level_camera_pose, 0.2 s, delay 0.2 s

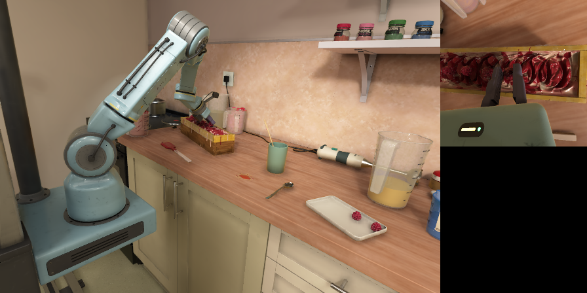R -24 241 1107, 57 68 46, 63 -1 -78, 19. Base. Camera 1269, 2 31 95, 100 -5 0
R494560527557568546563499422019 B500500500

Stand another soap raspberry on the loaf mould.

R494564527557568546563499422016
